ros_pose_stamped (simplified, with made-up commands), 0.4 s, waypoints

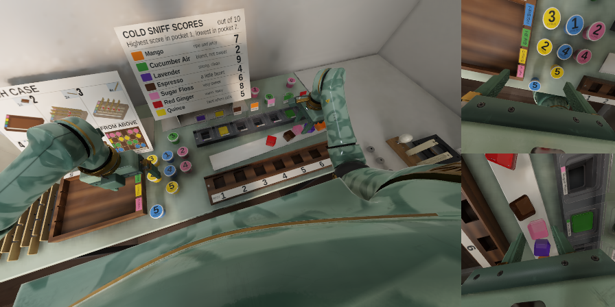R 426 -425 54, 0 0 -100, 100 -4 0, 54. L 342 201 142, 0 0 -100, 0 -100 0, 110. Base. Camera 127 -19 574, 44 -14 -89, -30 -95 0
right_pose: {position: {x: 0.4255, y: -0.4247, z: 0.0540}, orientation: {x: -0.720, y: -0.694, z: 0.000, w: 0.002}}
right_gripper: {position: 0.0542}
left_pose: {position: {x: 0.3415, y: 0.2008, z: 0.1421}, orientation: {x: 1.000, y: 0.000, z: 0.001, w: 0.002}}
left_gripper: {position: 0.1100}
base: {forward: 0.0000, left: 0.0000, turn_left: 0.000}

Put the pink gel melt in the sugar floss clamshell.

right_pose: {position: {x: 0.4253, y: -0.4249, z: 0.0396}, orientation: {x: -0.701, y: -0.713, z: 0.000, w: 0.002}}
left_pose: {position: {x: 0.3415, y: 0.2006, z: 0.1422}, orientation: {x: 1.000, y: 0.000, z: 0.001, w: 0.002}}
base: {forward: 0.0000, left: 0.0001, turn_left: 0.000}
